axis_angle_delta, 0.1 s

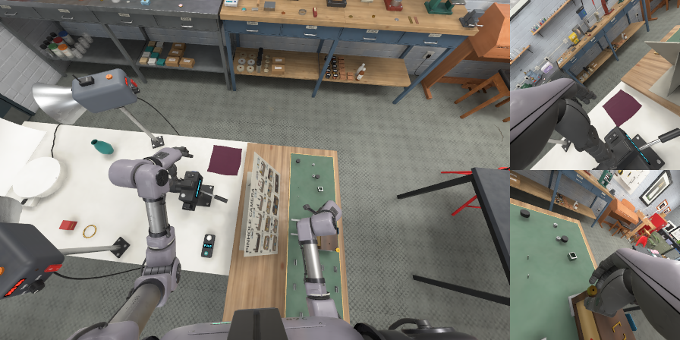R 312 -326 115, -2 -1 -100, 59 -81 -1, 25, tips 15 27 124, 22 66 125, 5 66 125, -11 40 67, -27 38 59. L 481 270 319, 0 0 -100, -94 34 0, 96, tips 15 12 123, 26 -105 124, 5 -106 125, -16 -106 122, -40 -102 103. Base. Head -3 69. Camera 216 -3 939, 36 -2 -93, -5 -100 0

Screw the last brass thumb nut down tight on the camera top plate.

right position: 0.0 -0.1 0.1; rotation: 0.01 -0.02 1.00 26.9; gripper: 2.4; thumb: 0.0 0.0 0.0; index: 0.0 0.0 0.0; middle: 0.0 0.0 0.0; ring: 0.0 0.0 0.0; little: 0.0 0.0 0.0
left position: 0.0 0.0 0.0; rotation: 0.58 -0.78 0.23 0.1
base: 0.0 0.0 0.0
